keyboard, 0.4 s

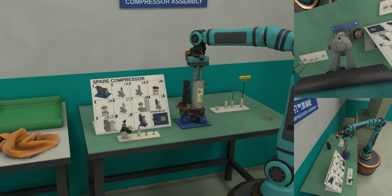R 281 445 1653, -1 100 0, -96 -1 -27, 19. Camera 1444, 0 32 95, 100 0 0

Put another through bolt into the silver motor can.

> a1 r19 w5
